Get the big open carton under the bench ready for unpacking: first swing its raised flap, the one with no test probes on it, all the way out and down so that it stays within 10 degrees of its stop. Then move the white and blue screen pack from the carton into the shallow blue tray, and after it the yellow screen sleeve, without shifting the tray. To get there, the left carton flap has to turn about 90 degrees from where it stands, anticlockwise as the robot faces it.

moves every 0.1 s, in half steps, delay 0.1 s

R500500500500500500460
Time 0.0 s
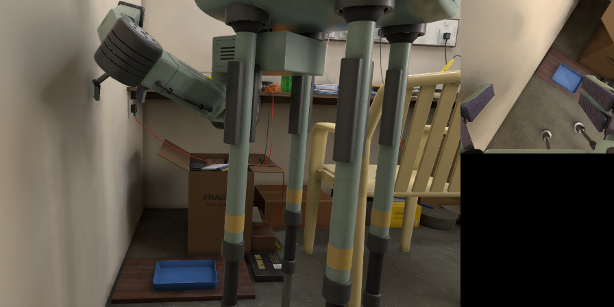C511 R416511512475591532578500562120e454486411

R513506514500500500460
R532514536500500500460
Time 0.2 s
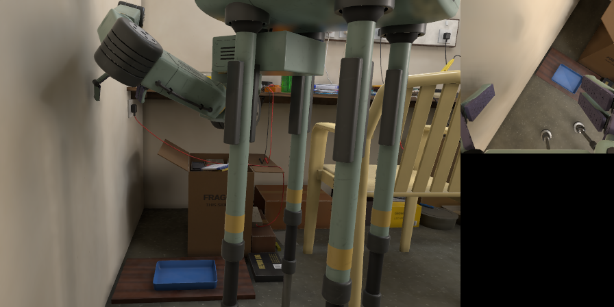C511 R417511513475591532578500563114e453486411

R550520559500500500460
R561526573502498501460
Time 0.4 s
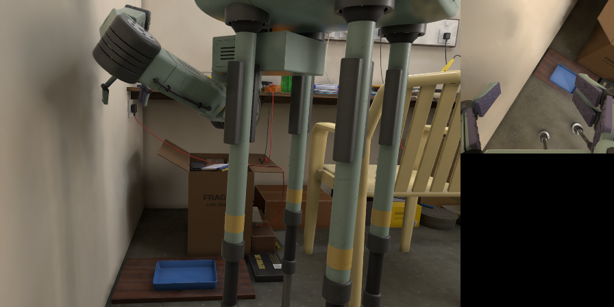C511 R422514519475592531578500563097e451483414

R568530579502498501460e463464550
R569530581502500501460e438488568
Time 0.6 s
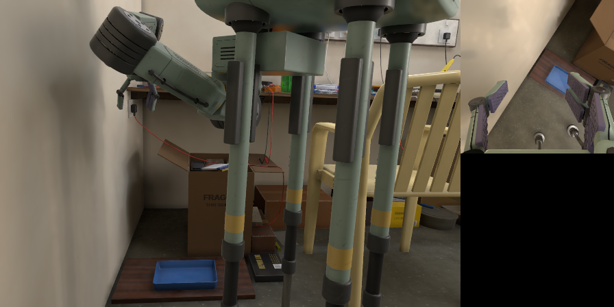C511 R427516525474591532577500563084e450480416

R568530583502500501460e418508587
R567530581502500501460e417512600
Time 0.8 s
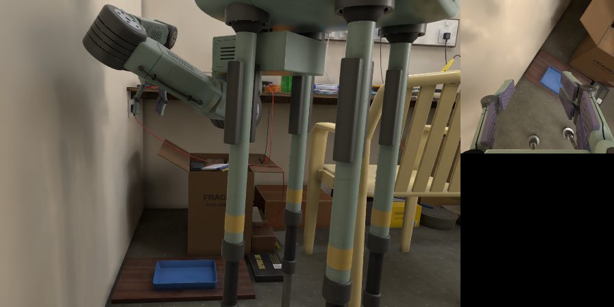C511 R435519535474591532577500563065e443478424

R565530582502500501460e428502611
R560532585502500501500e435504623
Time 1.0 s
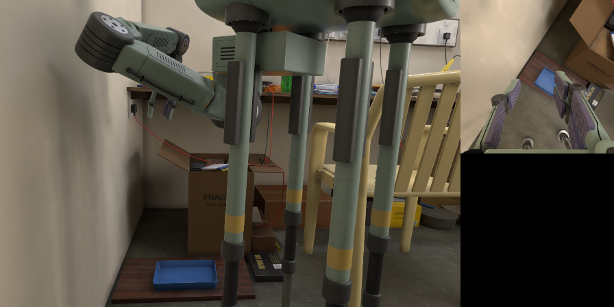C511 R443524546473591532577500564043e430479441

R552534589e440514635
R547536594504498501500e454514637
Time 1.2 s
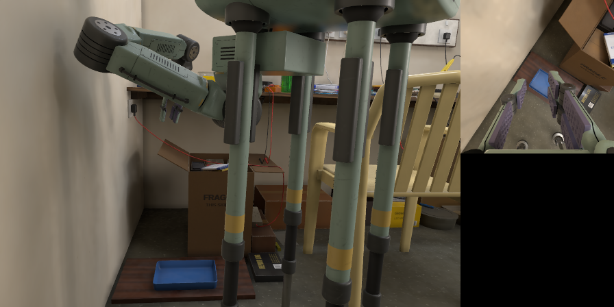C511 R449527556473591532577500564025e424480456

R534538594e466522632
R527540597e475528628
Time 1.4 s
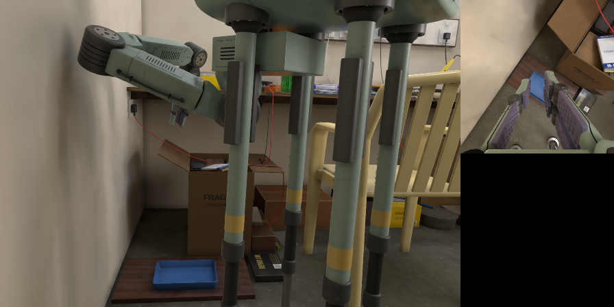C511 R453531566472590533576500565021e420482471

R516544600501500502500e488522619
R506546599503498503500
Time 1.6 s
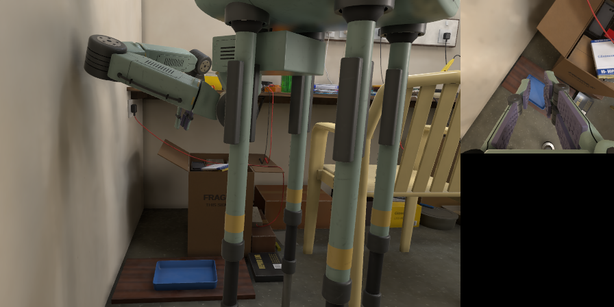C511 R455536577472590533576501565021e419484484

R493546600
R484544597504500501500
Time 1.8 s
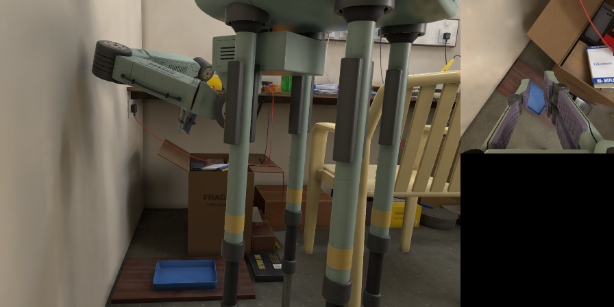C511 R455541588471590533575500566021e419486495

R472544594504500501500
R462546593503498503500
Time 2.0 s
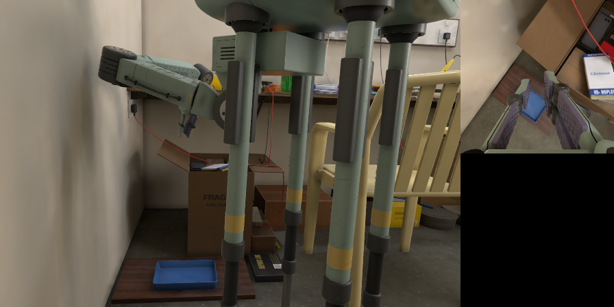C511 R453546598471590533575500566021e420488503

R457544590
R452542584504500501500
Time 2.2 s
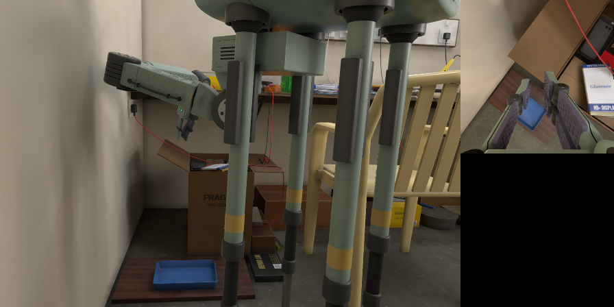C511 R449551608470589533575501566021e421491510

R454536568504500501500
R462526550
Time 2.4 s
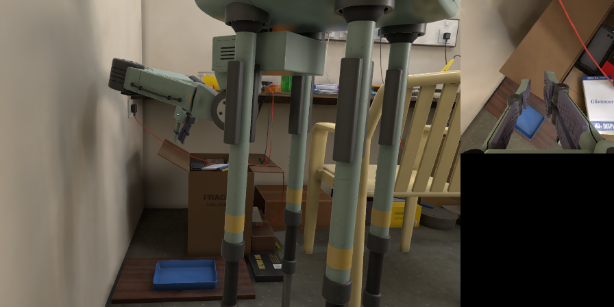C511 R444556616469589534575500567021e422495514

R475516530
R486506513
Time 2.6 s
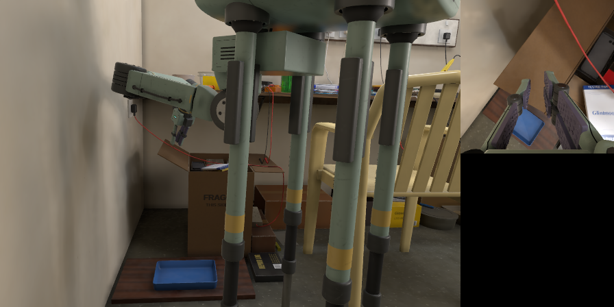C511 R441558619469589534575500567021e423497517

hold
hold
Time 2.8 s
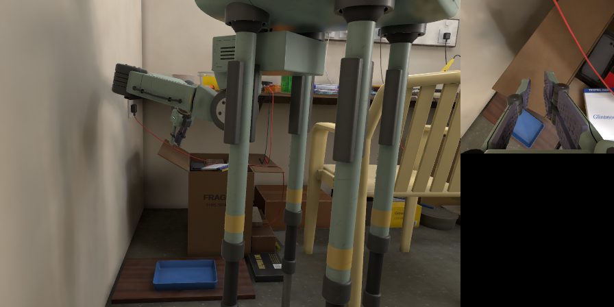C511 R441558620469589534575500566021e423497517

hold
R498500499
R495506503
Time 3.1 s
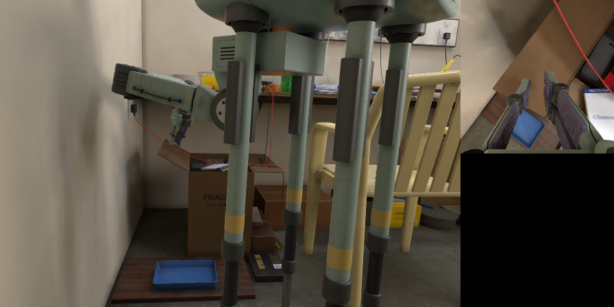C511 R441558620469589535575500566021e422497516

R488524513500502500500
R477544523500506500500
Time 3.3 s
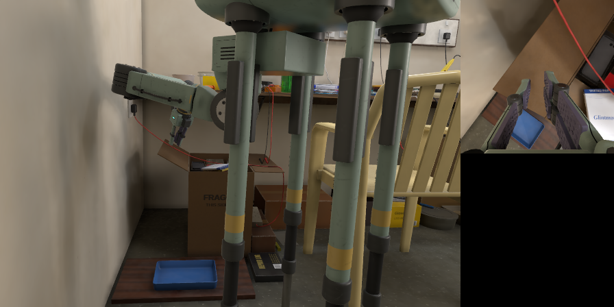C511 R440559620469588535575500566021e422498517

R468556518500510500500
R461562508500514500500
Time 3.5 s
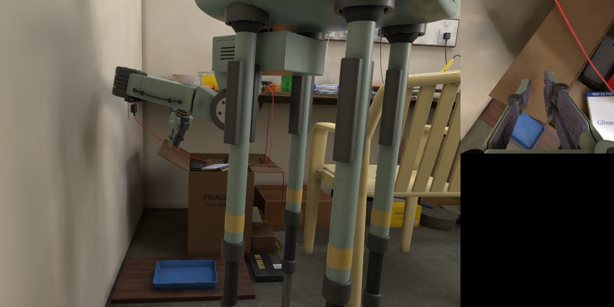C511 R437564623470589535577500564021e422502517

R463564500500516500500
R468566497500518500500
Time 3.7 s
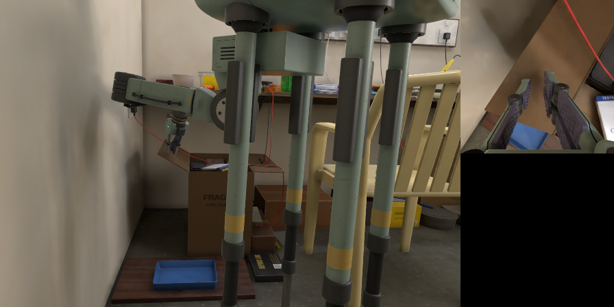C511 R433571623472589537580500560021e421506516

R476570498500520500500
R484576498499522498500
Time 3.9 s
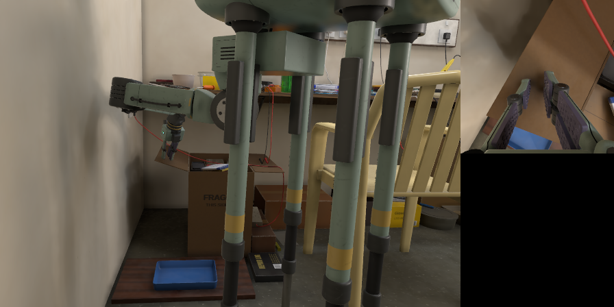C511 R430578623475589538584500554021e420510514

R496576499498524499500
R506574500498524499500
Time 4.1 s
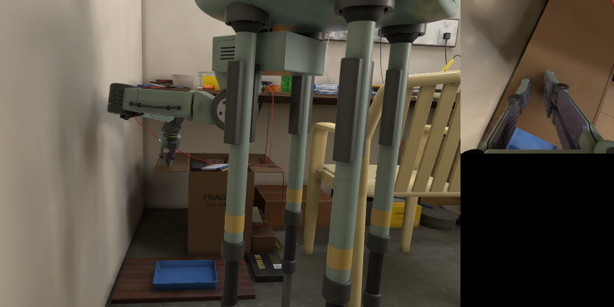C511 R429586623479589540588500547021e419515513

R516568500498522499500
R525560501500518500500
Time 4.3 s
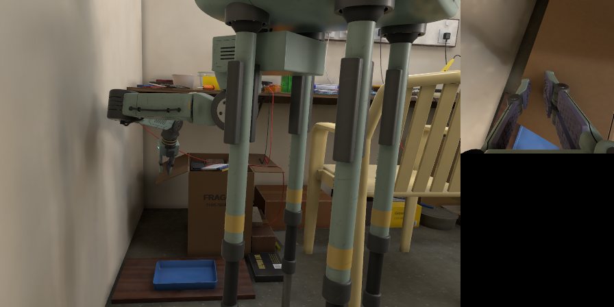C511 R430594623483590541592500539021e419519513

R526546503500514500500
R522534502500512500500
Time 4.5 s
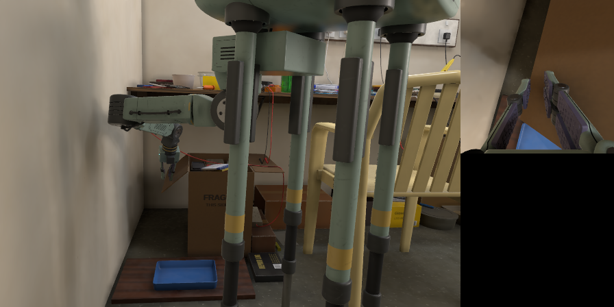C511 R433600623485590542595500533021e420522514

R512518501
hold
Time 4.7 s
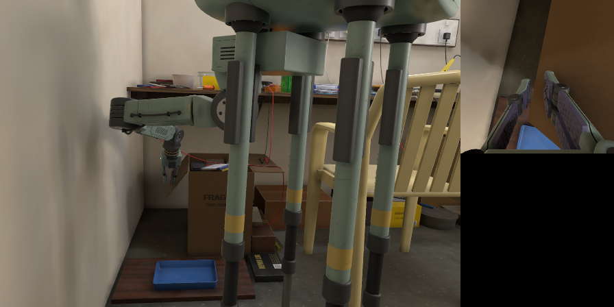C511 R434603624487590542596500530021e420523514

hold
hold
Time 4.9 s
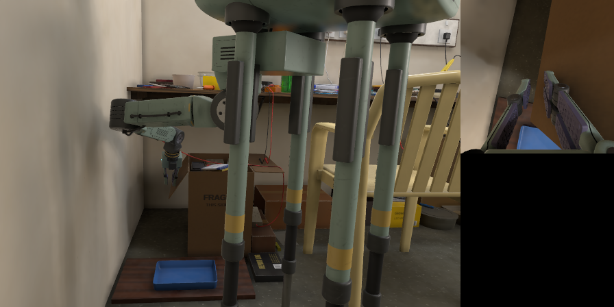C511 R435604624487590542596500529021e420523514

hold
R500498500
R500492500e500490500
R500480500e500478500
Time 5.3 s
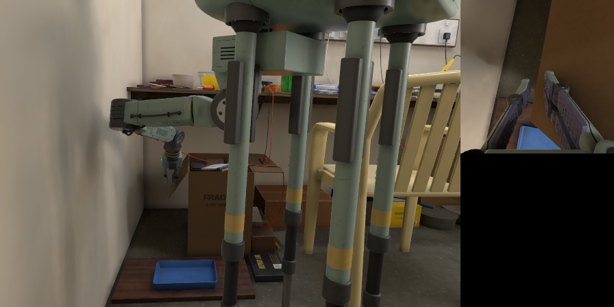C511 R435603624487590542596500529021e420523514

R500466500e501466502
R500456500e500456500
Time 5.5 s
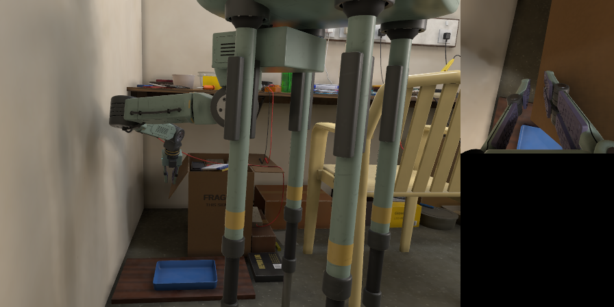C511 R435599624487590542596500529021e420519514

R500448500e500450500
R500444500e500446500
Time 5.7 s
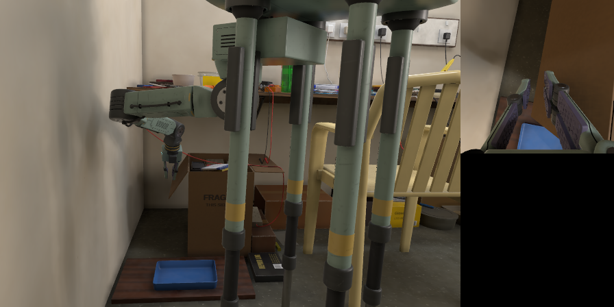C511 R435594624487590542596500529021e420513514

R500446500e500450500
R500454500e500454500
